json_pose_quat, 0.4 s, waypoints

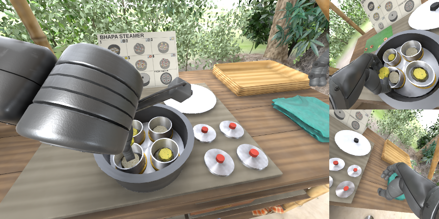R 456 -326 242, -1 0 -100, 100 0 -1, 33, tips 15 23 124, 23 71 125, 7 71 125, -10 40 66, -21 39 59. L 371 113 122, 1 0 -100, -84 -54 0, 19, tips 17 -23 106, 17 -70 107, 7 -43 69, -10 -41 61, -21 -40 55. Base. Camera 191 4 380, 77 6 -63, 6 -100 -1
{"right": {"position": [0.456, -0.326, 0.242], "rotation": [0.003, -0.707, -0.707, 0.003], "gripper": 0.033, "thumb": [0.015, 0.023, 0.124], "index": [0.023, 0.071, 0.125], "middle": [0.007, 0.071, 0.125], "ring": [-0.010, 0.040, 0.066], "little": [-0.021, 0.039, 0.059]}, "left": {"position": [0.371, 0.113, 0.122], "rotation": [0.001, -0.877, 0.480, -0.003], "gripper": 0.019, "thumb": [0.017, -0.023, 0.106], "index": [0.017, -0.070, 0.107], "middle": [0.007, -0.043, 0.069], "ring": [-0.010, -0.041, 0.061], "little": [-0.021, -0.040, 0.055]}, "base": [0.000, 0.000, 0.000]}

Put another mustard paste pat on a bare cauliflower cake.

{"right": {"position": [0.456, -0.325, 0.242], "rotation": [0.000, -0.707, -0.707, 0.001], "thumb": [0.015, 0.023, 0.125], "index": [0.024, 0.071, 0.126], "middle": [0.006, 0.071, 0.125], "ring": [-0.010, 0.039, 0.066]}, "left": {"position": [0.369, 0.113, 0.080], "rotation": [0.000, -0.877, 0.480, -0.002], "gripper": 0.018, "thumb": [0.017, -0.024, 0.106], "index": [0.017, -0.068, 0.107], "middle": [0.006, -0.043, 0.069]}, "base": [0.000, 0.000, 0.001]}
